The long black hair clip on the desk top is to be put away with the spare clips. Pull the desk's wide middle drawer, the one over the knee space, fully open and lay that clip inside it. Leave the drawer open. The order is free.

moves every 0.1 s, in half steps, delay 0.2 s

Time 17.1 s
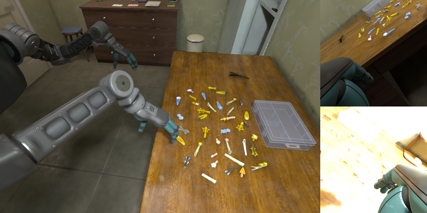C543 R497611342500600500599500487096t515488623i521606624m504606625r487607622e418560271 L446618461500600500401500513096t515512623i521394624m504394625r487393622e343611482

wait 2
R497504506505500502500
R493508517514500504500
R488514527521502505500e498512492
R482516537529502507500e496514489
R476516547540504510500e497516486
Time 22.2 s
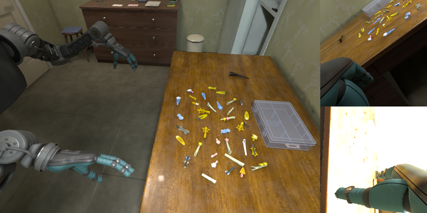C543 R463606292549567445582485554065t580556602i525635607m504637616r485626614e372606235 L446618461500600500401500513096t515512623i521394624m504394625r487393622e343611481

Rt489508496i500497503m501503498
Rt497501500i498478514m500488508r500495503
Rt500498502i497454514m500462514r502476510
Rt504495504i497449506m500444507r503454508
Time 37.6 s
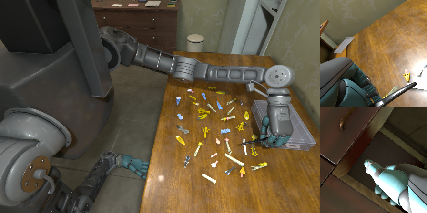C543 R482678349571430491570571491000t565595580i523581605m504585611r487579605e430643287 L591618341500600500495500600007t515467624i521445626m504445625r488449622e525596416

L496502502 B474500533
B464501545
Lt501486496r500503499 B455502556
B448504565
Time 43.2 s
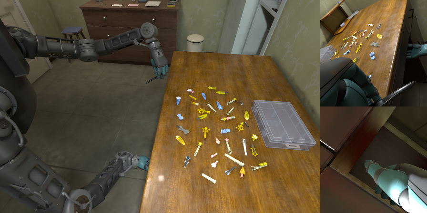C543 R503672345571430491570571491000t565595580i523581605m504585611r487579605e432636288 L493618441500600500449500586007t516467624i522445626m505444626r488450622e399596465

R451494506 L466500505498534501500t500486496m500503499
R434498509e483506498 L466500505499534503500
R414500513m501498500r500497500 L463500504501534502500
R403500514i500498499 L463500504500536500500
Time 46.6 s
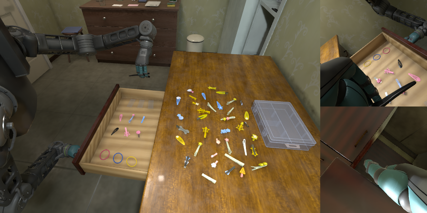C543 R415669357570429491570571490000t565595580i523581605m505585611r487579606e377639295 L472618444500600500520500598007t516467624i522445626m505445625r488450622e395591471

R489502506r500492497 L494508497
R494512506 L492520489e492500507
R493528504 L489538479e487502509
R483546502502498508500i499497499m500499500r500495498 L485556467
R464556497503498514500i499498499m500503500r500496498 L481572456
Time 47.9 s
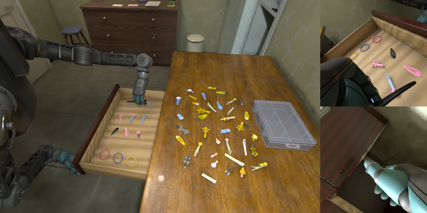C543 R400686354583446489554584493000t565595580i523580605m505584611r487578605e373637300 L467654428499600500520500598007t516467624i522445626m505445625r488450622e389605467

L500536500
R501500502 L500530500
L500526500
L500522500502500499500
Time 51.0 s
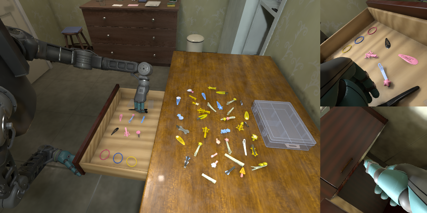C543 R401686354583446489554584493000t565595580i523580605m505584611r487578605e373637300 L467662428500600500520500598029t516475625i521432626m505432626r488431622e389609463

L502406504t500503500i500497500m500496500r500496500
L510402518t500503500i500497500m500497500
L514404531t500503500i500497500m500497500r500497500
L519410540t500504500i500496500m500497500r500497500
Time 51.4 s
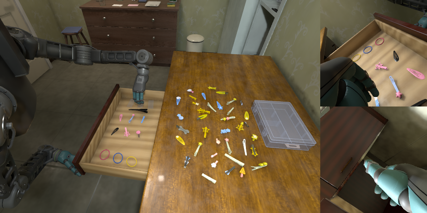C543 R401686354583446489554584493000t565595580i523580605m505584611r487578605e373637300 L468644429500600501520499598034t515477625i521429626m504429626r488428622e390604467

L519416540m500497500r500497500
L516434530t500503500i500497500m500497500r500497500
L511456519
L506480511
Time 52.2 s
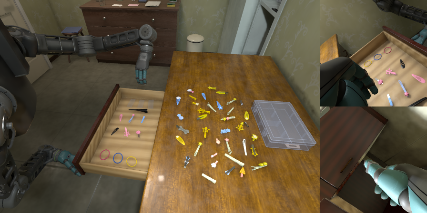C543 R401686354583446489554584493000t565595580i523580605m505584611r487578605e373637300 L472621439500600500520500598044t515482625i521424626m504423626r488423622e396592469

hold
L500502500
hold
L500502500
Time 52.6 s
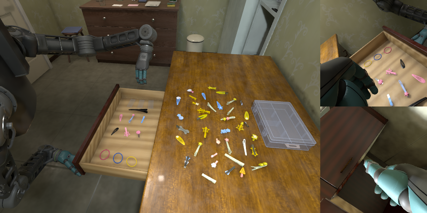C543 R401686354583446489554584493000t565595580i523580605m505584611r487578605e373637300 L472621439500600500520500598044t515482625i521424626m504423626r488423622e396592469

hold
hold
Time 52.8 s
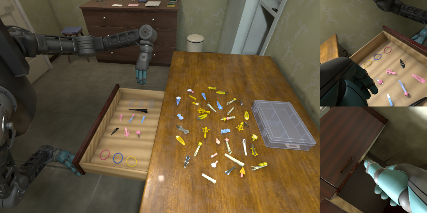C543 R401686354583446489554584493000t565595580i523580605m505584611r487578605e373637300 L472621439500600501520500598044t515482625i521424626m504423626r488423622e396592469

hold
hold
hold
hold
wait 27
done
